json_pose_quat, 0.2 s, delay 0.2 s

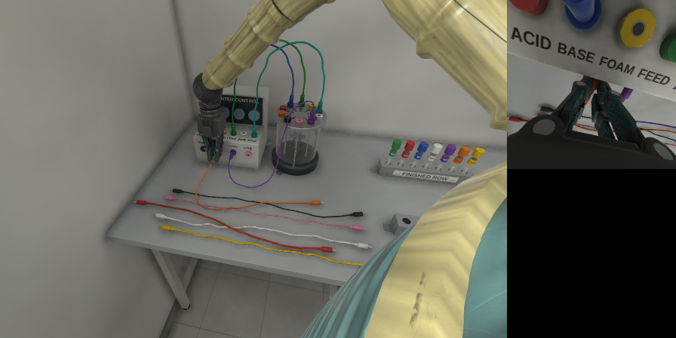R 828 83 80, -5 4 -100, -46 -89 -1, 12. Base. Camera 133 133 602, 73 -20 -66, -27 -96 -1
{"arm": {"position": [0.828, 0.083, 0.080], "rotation": [0.011, -0.971, 0.239, 0.028], "gripper": 0.012}, "base": [0.000, 0.000, 0.000]}

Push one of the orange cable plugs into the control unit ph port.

{"arm": {"position": [0.826, 0.084, 0.080], "rotation": [0.010, -0.970, 0.240, 0.032], "gripper": 0.026}, "base": [0.000, 0.000, 0.002]}
